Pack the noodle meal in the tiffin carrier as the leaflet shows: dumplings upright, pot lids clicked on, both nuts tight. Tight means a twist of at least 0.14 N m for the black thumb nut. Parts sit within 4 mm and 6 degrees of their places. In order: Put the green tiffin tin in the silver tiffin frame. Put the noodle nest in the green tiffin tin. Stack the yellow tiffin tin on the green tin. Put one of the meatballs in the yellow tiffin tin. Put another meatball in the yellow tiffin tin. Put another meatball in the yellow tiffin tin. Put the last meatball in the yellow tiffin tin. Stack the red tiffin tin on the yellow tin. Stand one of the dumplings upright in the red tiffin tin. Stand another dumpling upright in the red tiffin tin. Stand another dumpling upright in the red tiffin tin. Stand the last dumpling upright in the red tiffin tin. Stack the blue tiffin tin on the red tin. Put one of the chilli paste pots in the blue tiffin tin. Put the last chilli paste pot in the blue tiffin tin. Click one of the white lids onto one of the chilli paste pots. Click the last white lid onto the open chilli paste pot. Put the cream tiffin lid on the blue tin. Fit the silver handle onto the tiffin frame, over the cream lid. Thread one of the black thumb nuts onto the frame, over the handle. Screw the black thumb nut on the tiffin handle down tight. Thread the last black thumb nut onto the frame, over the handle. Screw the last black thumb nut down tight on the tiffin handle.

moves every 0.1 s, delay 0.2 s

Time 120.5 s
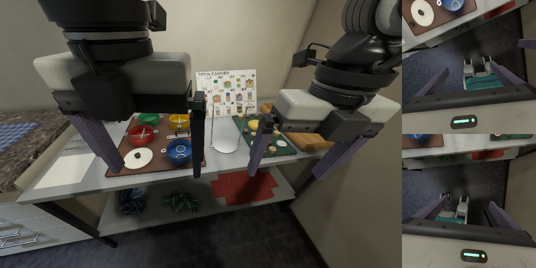C539 R540565295500600500600500494128e609510269 L476552288500600500600500494128e403501289 E504540

hold
R506499505500502500500 L495501505500498500500
R515497512500506500500 L486502513500496500500
R524495521500511500500 L477504522500494500500
R532493528500515500500 L469505529500491500500
R537492531500516500500 L465506532500490500500
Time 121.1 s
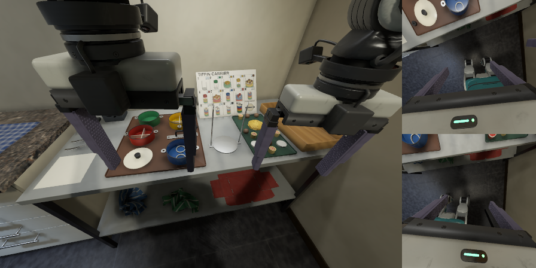C539 R545564299500600500599500487128e611511268 L472552292500600500600500498128e400502288 E504540

R538492533500517500500 L465506533500490500500e477513490
R534493529500515499500 L465506533500489501500e481510490
R526495522500511499500 L465505533501489501500e483505488
R518496516501508499500 L465506533501490500500e485503487
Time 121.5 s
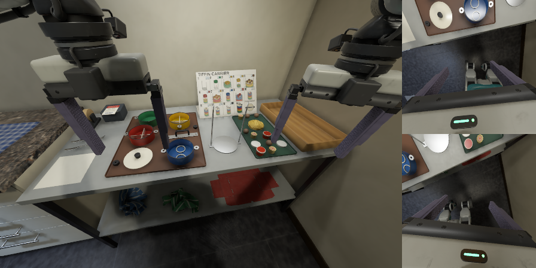C539 R561560312499600499593501463128e615514264 L457555306501600499599499513128e389509285 E504540

R512497510501505499500 L465505533501490500500e488505491
R507498506501503499500 L469505529501491501500
R503499503 L475504523500493501500
R501500501 L483503516500494501500
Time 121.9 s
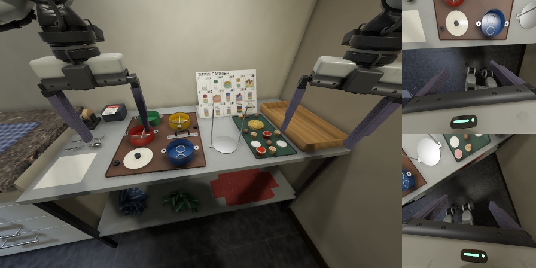C539 R568559318500600500588500453128e615514264 L441557321501600500596499529128e383512280 E504540

R500500500500500500500 L489502511501496501500
L494501506
L497500503
hold
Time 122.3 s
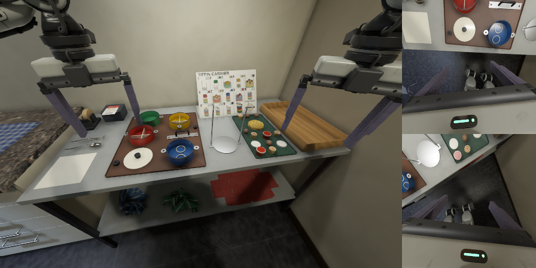C539 R569559319500600500588500452128e615514264 L434559327500600500593500536128e381514280 E504540

hold
hold
B500500496
B500500486
B500500473
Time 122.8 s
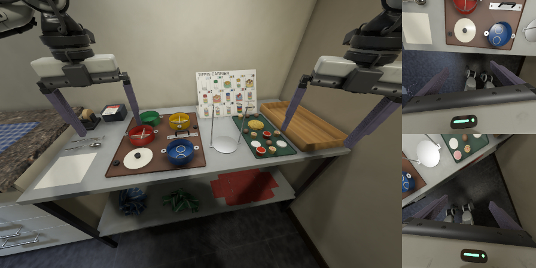C539 R569559319500600500588500452128e615514264 L434559328500600500593500536128e381515280 E504540

L502500500 B500500461
R502500500 B500500450
B500500440
L501499500 B500500433
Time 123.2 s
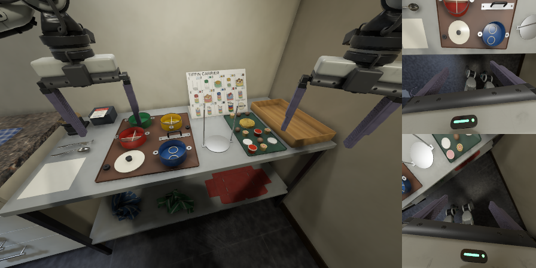C539 R569559319500600500588500452128e615514264 L434559328500600500593500536128e381514280 E504540

B500500429
R500500499 B500500428
R500500499 L500500500 B500500429
R500500500500501500500 B500500432
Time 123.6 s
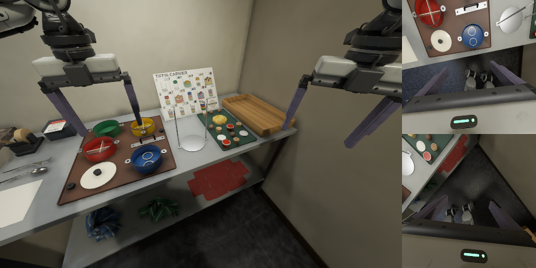C539 R569559319500600500588500452128e615514264 L434559328500600500593500536128e382514280 E504540

R500500500 B500500437
B500500445
B500500456
R499500500 B500500468
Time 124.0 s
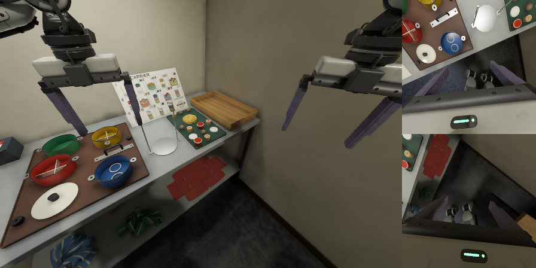C539 R569559319500600500587500451128e615514264 L434559328499600500593501536128e381514280 E504540

L499501500 B500500480
R499500501
R499500501500499500500 L498500500 B506500499
B517500501
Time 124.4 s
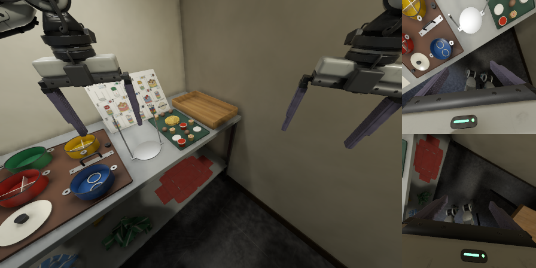C539 R569559319500600500587500451128e615514264 L434559328499600500593501536128e381514280 E504540

B528500500
B538500500
B546500500
B553500500
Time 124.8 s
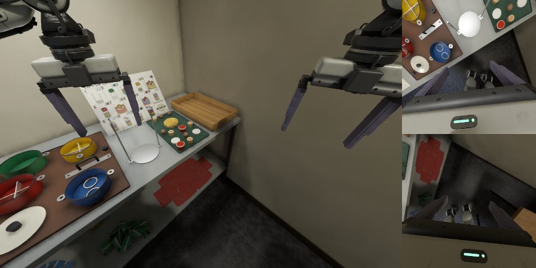C539 R569559319500600500588500452128e615515265 L434559328500600500593500536128e381515280 E504539

B559500500
B563500500
B564500500
B564500500
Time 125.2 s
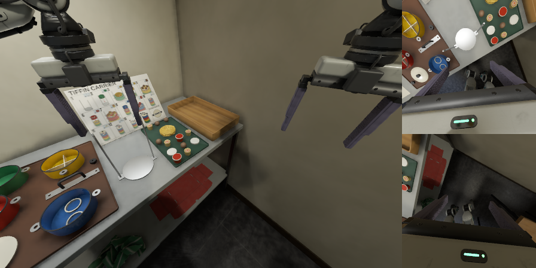C539 R569559319500600500588500452128e615514264 L434559328500600500593500536128e381515280 E504540

L500500499 B562500500
B559500500
B554500500
B546500500
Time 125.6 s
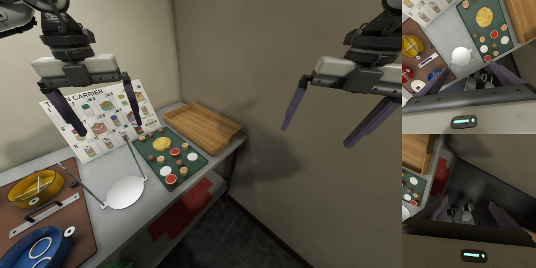C539 R569559319500600500588500452128e615514264 L434559328500600500593500536128e381514280 E504540

B537500500
B528500500
B518500500
B508500500
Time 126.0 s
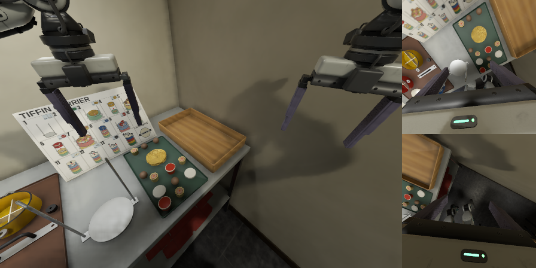C539 R569559319500600500588500452128e615514264 L434559328500600500593500536128e381514279 E504540

B501500505
B499500514
B500500525
R498500501 L499500501500499499500 B500500535
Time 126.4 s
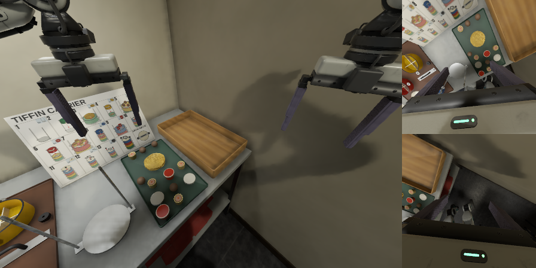C539 R569559319500600500588500452128e615514264 L434559328500600500593500536128e381514280 E504540

L499500500 B500500544
R499499500 L499500499 B501500552
B501500560
B500500566
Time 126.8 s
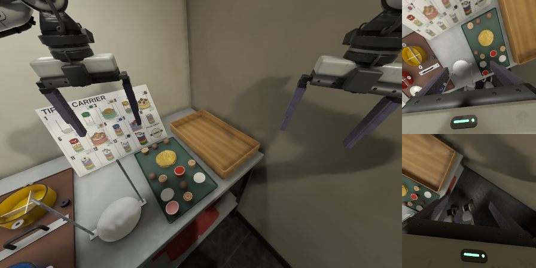C539 R568559319500600500588500452128e615514264 L434559328500600500593500537128e381515279 E504540

R499500500 L499500500 B500500571
B500500574
L499500499 B500500576
B500500577
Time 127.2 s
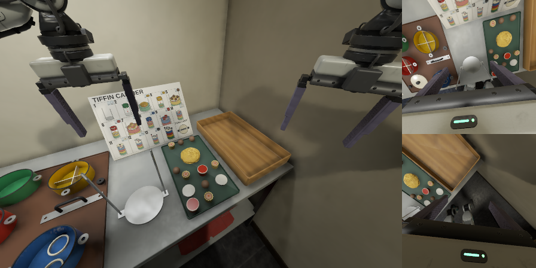C539 R568559319500600500588500452128e615514265 L434559328500600500593500537128e381515279 E504540

R500500500 B500500576
B500500573
B500500569
B500500564
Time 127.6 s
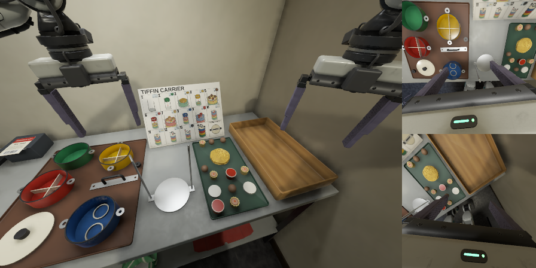C539 R568559319500600500588500452128e615514265 L434559327501600500593499537128e380515279 E504540

B500500558
L501500500 B500500550
B500500541
B500500532
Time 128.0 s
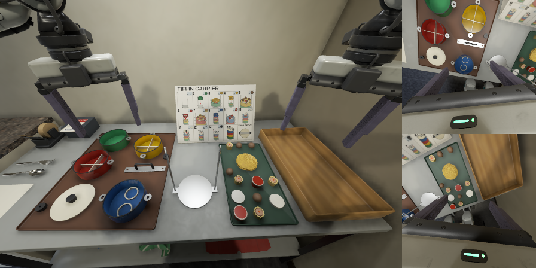C539 R568559319500600500588500452128e615514265 L434559327501600500593499537128e381515279 E504540

R501500499 L501500501 B500500522
B500500512
R502500500
L501500500
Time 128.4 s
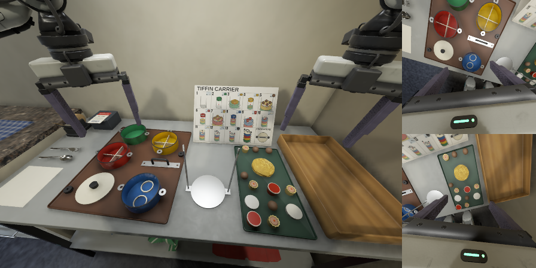C539 R568559319500600500588500452128e615514265 L434559328501600500593499537128e381515279 E504540

hold
hold
hold
E497505
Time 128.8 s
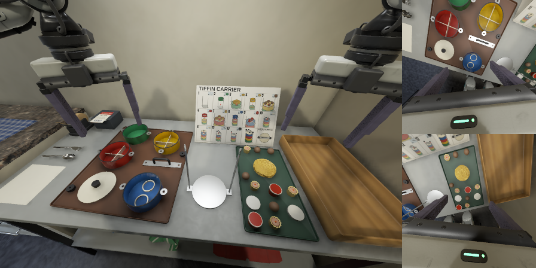C539 R569559319500600500588500452128e615514264 L434559328500600500593500537128e381515279 E504540

E489516
E484524
E486521
hold
hold
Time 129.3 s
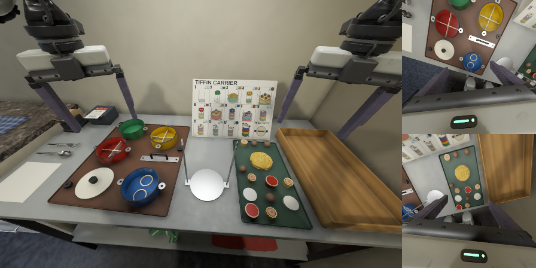C542 R566558322500600500589500455128e614513269 L431558326500600500592500540128e379514276 E502543

hold
hold
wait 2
R499511505500501500480 L494510511500493500460
R498524510500502500500 L487521522501485500460
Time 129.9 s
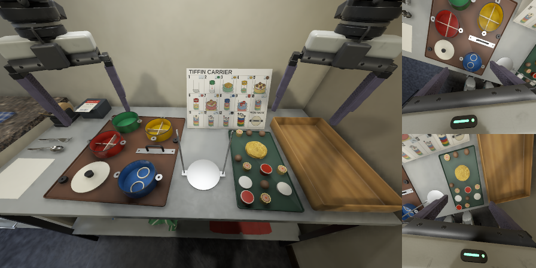C545 R563557324500600500591500458128e613513273 L428557324500600500590500543128e378513273 E500545

R497537516500502500500 L483529530501479499460
R497544519500503500500 L480532534501476499460
R497547520500504500500 L479534535502475500460
R496547520501504500500e495515511 L479534536502475500460
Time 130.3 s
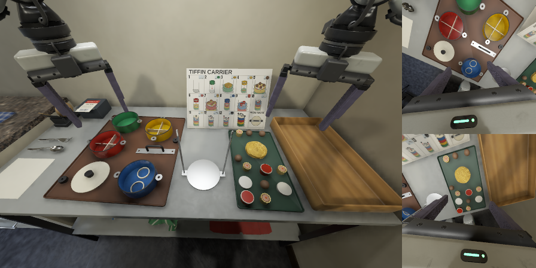C545 R562567328500600500590500456124e612516275 L423565333501600501580499560100e378516275 E500545

R496547520501504500500e493515512 L479534537502475499460
R497547520501503500500e492515512 L479534536502475500460
R497547520501503500500 L479534536502475500464
R497545519500503500500 L479534536503475500500
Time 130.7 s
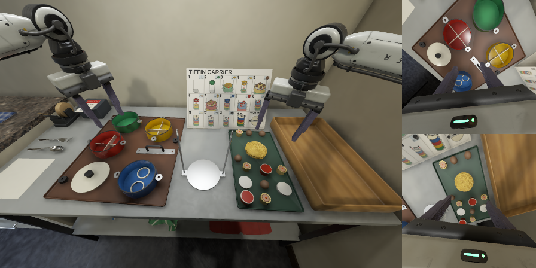C545 R561588337500600499587500450108e609524281 L414580349501600502551497586058e381522280 E500545

R497538516500503500500 L479534537503475500500
R498529513501502500500 L479533536502476500500
R499519509 L482529532502479500500
R499512505501501500500 L486523526502482500500
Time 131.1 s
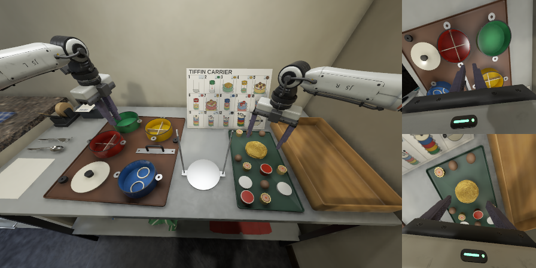C545 R559608345500600499585499447108e604531287 L404596364500600504515496599022e388529288 E500545

R499505503 L491515518502488500500
R500502501 L495509511502493500500
L497504506
L499501503
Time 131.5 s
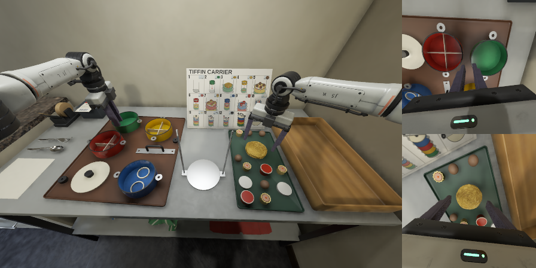C545 R559614348500600500584500445108e602534289 L398606375500600505488495599022e401536297 E500545

hold
L500500501
hold
hold
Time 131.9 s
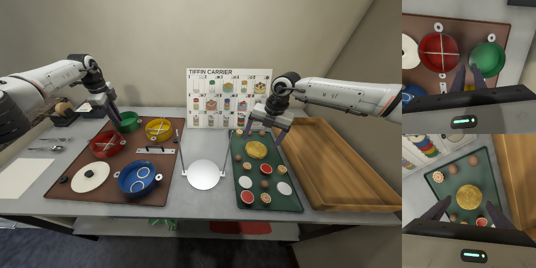C545 R559614348500600500584500445108e602534289 L397607377499600507485493599022e403537298 E500545

L501514501
L501527502
L501530501
L500526501
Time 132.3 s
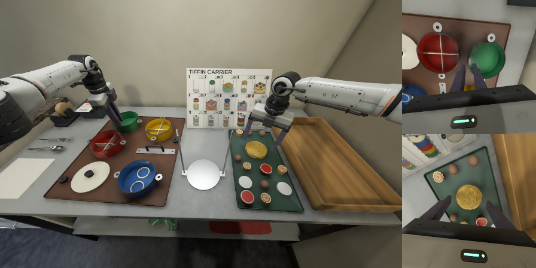C545 R559614348500600500584500445108e602534289 L397610377499600507485493599022e404538298 E500545

L499516500
hold
hold
hold
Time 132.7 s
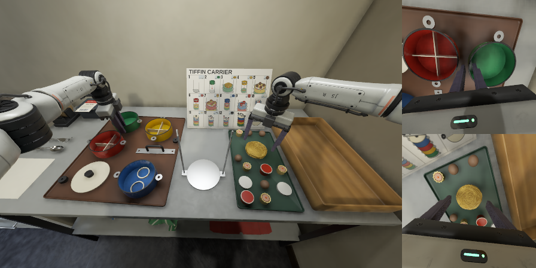C545 R559614348500600500584500445108e603534289 L397621377499600507485493599022e407544299 E500545

hold
L500500500500500500478
hold
hold
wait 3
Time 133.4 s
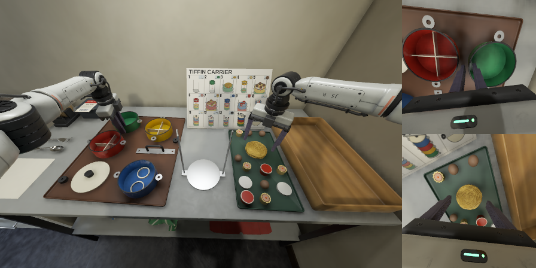C545 R559614348500600500584500445108e603534289 L397621378499600507485493599011e406544299 E500545

L500498501
L500487501
L501473501
L500458500500499500500
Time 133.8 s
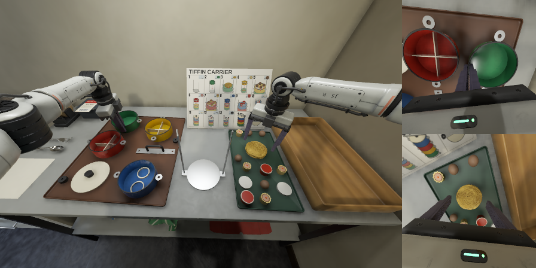C545 R559614348500600500584500445108e603534288 L397620377499600506485494599004e407544299 E500545

L502449499
L511449497500499500500
L523455494
L535465491499499500500
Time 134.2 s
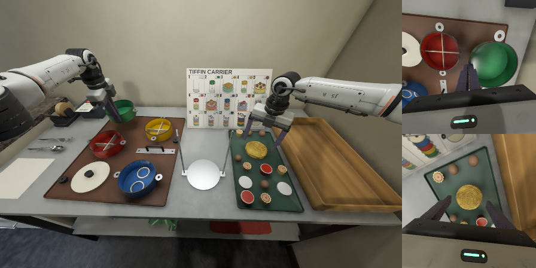C545 R559614348500600500584500445108e603534288 L398601377499600506484494599004e405535298 E500545

L544475488e496480495
L549482487
L550485487
L551487487499499499500
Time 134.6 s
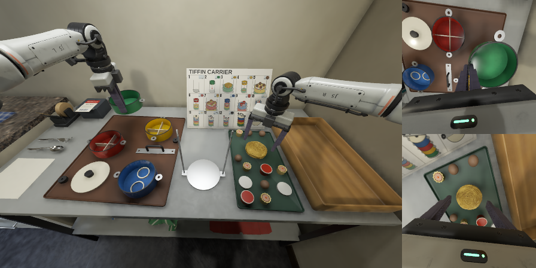C545 R559614348500600500584500445108e603534289 L415587373498600505483494598004e402525296 E500545

L552487487
L551487487
L551486487500499499500
L551486487
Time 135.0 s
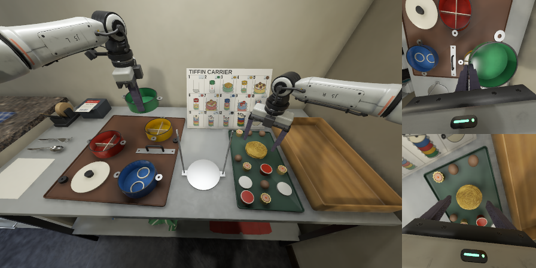C545 R559614348500600500584500445108e602534288 L438581367499600504482495598004e405521296 E500545

L551487487
L551487487499500500500
L550487487
L550487486500499499500
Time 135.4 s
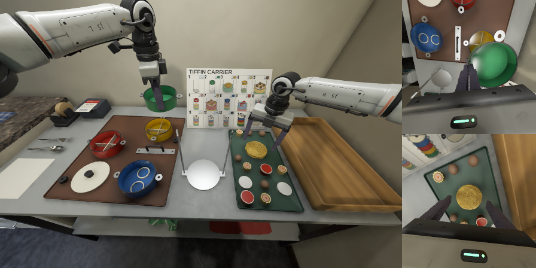C545 R559614348500600500584500445108e602534289 L461575361499600504481496598004e414517298 E500545

L549486483e528488500
L544483477500499500500
L538481470
L530481462500500499500
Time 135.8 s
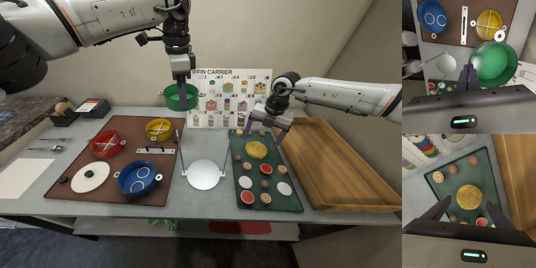C545 R559614348500600500584500445108e602534289 L483569354499600503480497598004e428513300 E500545

L522480457499499499500
L515479454
L512480451
L510481450
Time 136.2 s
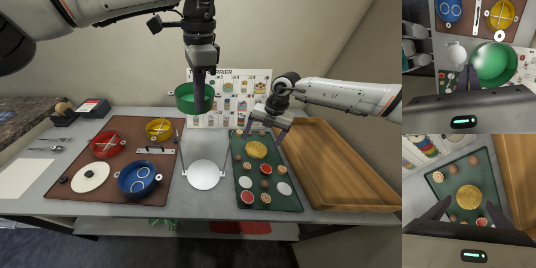C545 R559614348500600500584500445108e603534289 L495561336500600502478498598004e432506297 E500545

L510484451499499500500
L510500454498499500500e497490494
L509517460498499500500e497497498
L505526475e496505502
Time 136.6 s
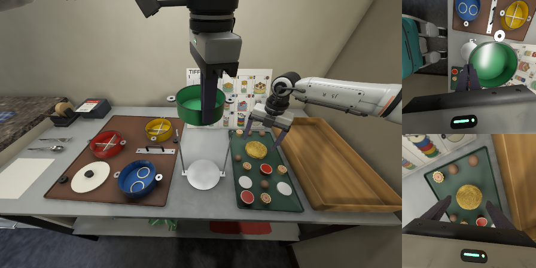C545 R559614348500600500584500445108e602534289 L500554314500600502477498597004e429499294 E500545

L502527490e497509505
L500521497499500499500e498509505
L500513499e498505503
L500507500
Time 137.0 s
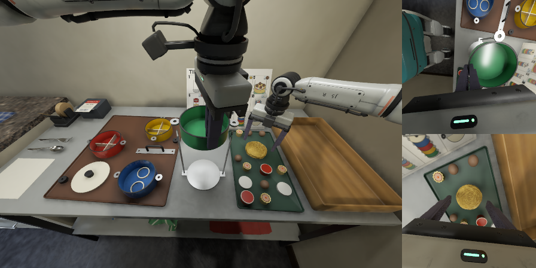C545 R559614348500600500584500445108e603534288 L502565305500600500477500597004e428500294 E500545

hold
hold
L500500501
hold
hold
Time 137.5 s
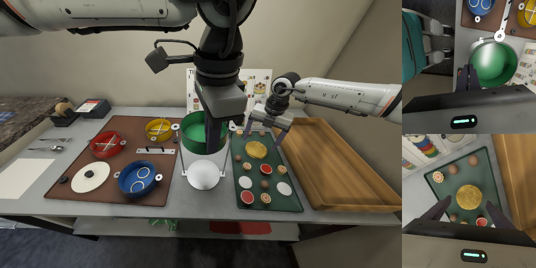C545 R559614348500600500584500445108e602534289 L502568304500600500477500597004e427502295 E500545

L500499500
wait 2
L500502500
L500505500501500501500
L501507501
L501508500
L500507500
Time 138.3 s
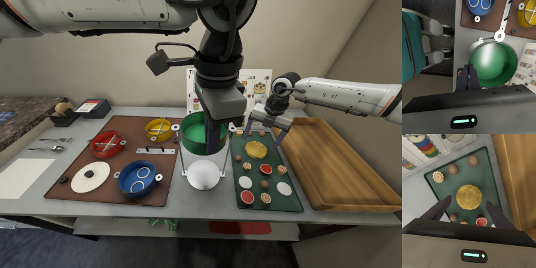C545 R559614348500600500584500445108e603534289 L502569305500600500477500597004e427503295 E500545

L500506500
L500503500
hold
hold
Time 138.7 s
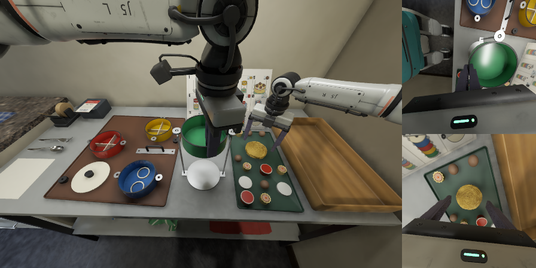C545 R559614348500600500584500445108e603534289 L502572305500600500477500597004e428504296 E500545

L500511500
L500525500
L500537500
L500545500
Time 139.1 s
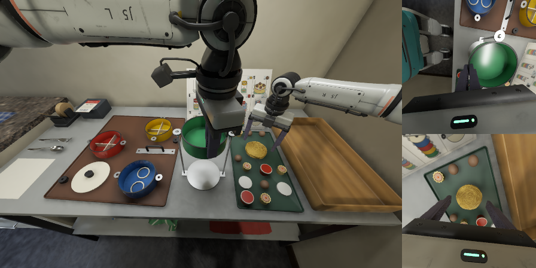C545 R559614348500600500584500445108e602534289 L502575305500600501476499597004e428505297 E500545

L500548500
L500549500
L500549500e505520506
L500547500
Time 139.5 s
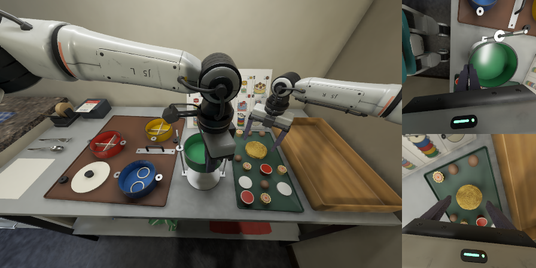C545 R559614348500600500584500445108e602534289 L502594305499600500477500597004e428514300 E500545

L500540500
L500532500
L500519500
L500508501
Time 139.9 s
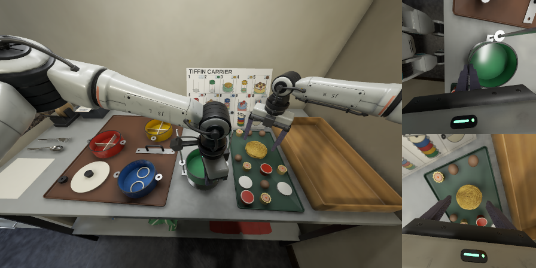C545 R559614348500600500584500445108e603534288 L502614305499600500477500597004e431523303 E500545

hold
L500500500
hold
hold
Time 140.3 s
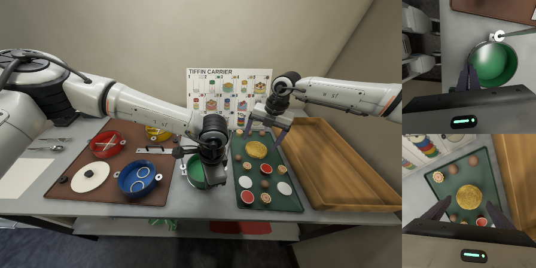C545 R559614348500600500584500445108e603534289 L502620305500600501477499597004e432526304 E500545

L500500500500500500514
hold
hold
hold
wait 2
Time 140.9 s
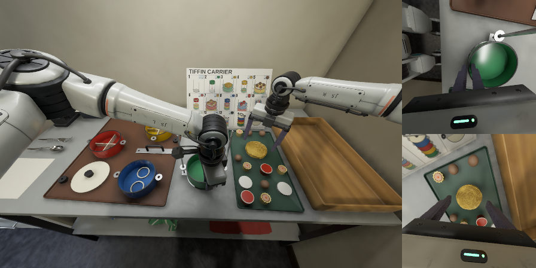C545 R559614348500600500584500445108e603534289 L502620305500600500476500597018e432526303 E500545

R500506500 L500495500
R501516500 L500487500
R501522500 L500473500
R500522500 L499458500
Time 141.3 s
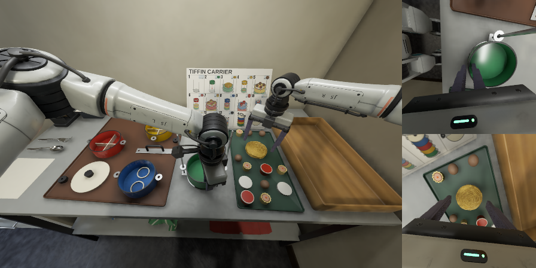C545 R559616348500600500584500445108e602535289 L502618305500600501477499597018e432526303 E500545

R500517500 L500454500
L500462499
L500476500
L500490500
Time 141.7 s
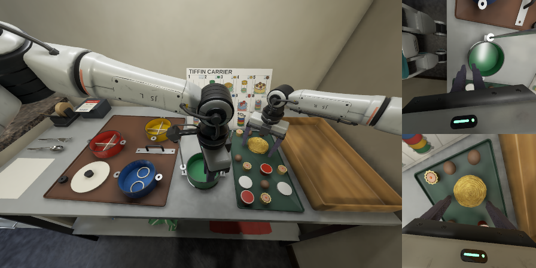C545 R559624348500600500584500445108e602539289 L502601305500600501477499597018e429518301 E500545

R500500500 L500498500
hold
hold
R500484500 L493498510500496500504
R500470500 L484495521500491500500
